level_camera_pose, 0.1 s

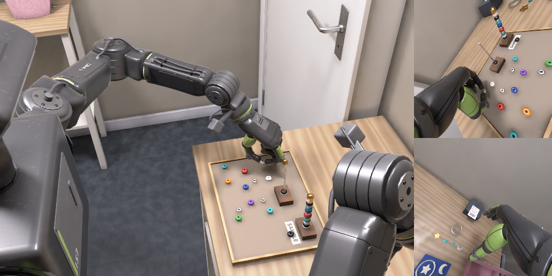R 249 548 339, 0 100 0, 99 0 17, 96, tips 15 -12 123, 21 106 124, 4 106 125, -13 107 122, -28 104 102. L 94 812 789, 0 100 0, -93 1 36, 2, tips 18 -35 106, 19 -58 107, 7 -44 65, -10 -41 58, -21 -40 53. Base. Camera 853, -4 67 74, 100 5 0
R562637335500600500599500517096t500500500i500500500m500500500r500500500l500500500 L524703447500600500407501536002t500500500i500500500m500500500r500500500l500500500 B500500500

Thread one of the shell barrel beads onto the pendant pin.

L527694440500600500407500536000t500498499i500504499r499499499l500499499
